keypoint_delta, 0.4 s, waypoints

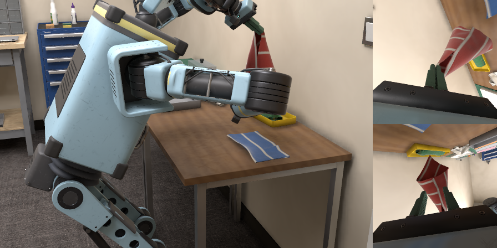R 216 394 1436, 29 17 94, -95 -1 30, 40. L 259 208 1570, 75 61 25, -64 57 52, 2. Base. Camera 1381, 0 34 94, 100 1 0

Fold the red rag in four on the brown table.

R500500500 L493499512500507489506497491 B500500500
